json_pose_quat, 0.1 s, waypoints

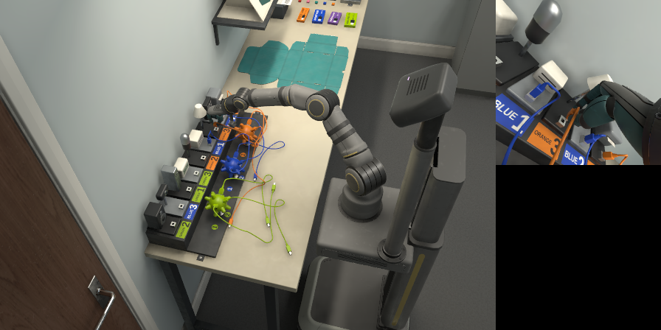R 652 -222 134, 14 -11 -98, 98 -9 15, 1, tips 11 30 105, 13 49 106, 6 38 54. Base. Camera 73 1019 1491, 22 -60 -77, -96 -27 -7
{"arm": {"position": [0.652, -0.222, 0.134], "rotation": [0.090, 0.739, 0.667, 0.016], "gripper": 0.001, "thumb": [0.011, 0.030, 0.105], "index": [0.013, 0.049, 0.106], "middle": [0.006, 0.038, 0.054]}, "base": [0.000, 0.000, 0.000]}

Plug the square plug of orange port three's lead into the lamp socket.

{"arm": {"position": [0.652, -0.222, 0.129], "rotation": [0.082, 0.725, 0.683, 0.031], "gripper": 0.000, "thumb": [0.014, 0.045, 0.100], "index": [0.016, 0.035, 0.101]}, "base": [0.000, 0.000, 0.001]}
